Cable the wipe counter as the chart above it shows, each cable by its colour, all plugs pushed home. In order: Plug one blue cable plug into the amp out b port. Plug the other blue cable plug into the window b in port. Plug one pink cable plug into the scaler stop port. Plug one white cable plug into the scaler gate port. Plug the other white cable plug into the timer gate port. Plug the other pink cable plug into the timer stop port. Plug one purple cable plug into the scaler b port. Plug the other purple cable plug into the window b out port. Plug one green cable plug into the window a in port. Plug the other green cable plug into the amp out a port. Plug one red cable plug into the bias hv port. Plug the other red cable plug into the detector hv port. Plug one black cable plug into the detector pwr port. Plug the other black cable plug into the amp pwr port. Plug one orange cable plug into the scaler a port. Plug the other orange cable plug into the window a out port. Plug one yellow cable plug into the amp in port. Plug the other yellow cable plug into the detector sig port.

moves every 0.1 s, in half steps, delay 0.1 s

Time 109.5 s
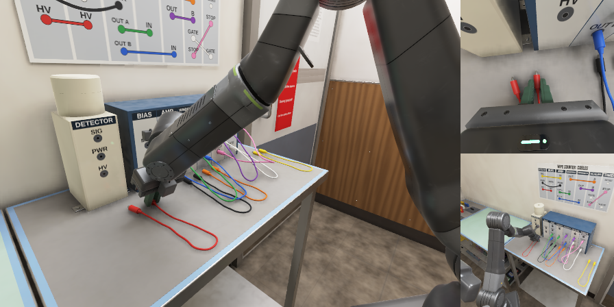C521 R451585379463587533568500574012e529471324

R502480499
R503460501
R508438507
R511428517500498500500
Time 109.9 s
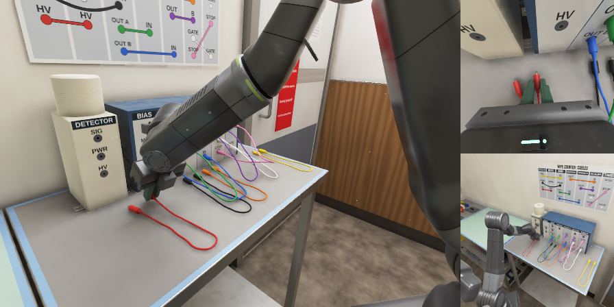C521 R451579380463587533567500574012e531469323

R516434532
R521450543500498500500
R519468538
R512484523500498500500
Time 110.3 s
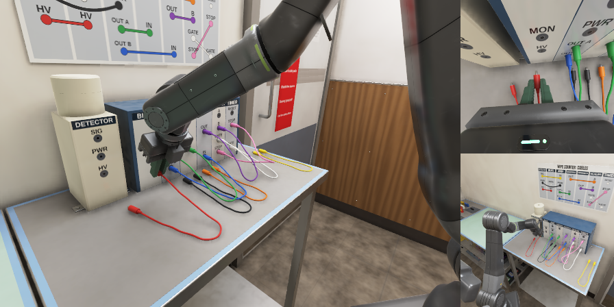C521 R455566387463587533566501575012e539465323

R507494510
R504496504
R504496503
hold
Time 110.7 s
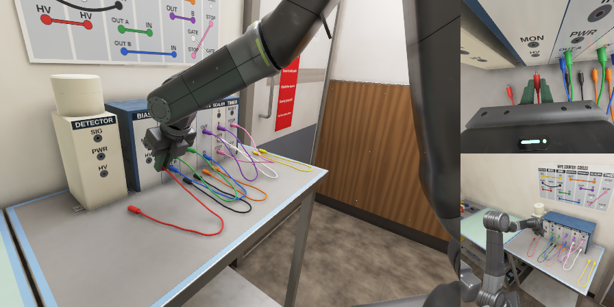C521 R456565390463587532566500575012e540464325

hold
hold
R490498507
R479498517503498501500
R477498520
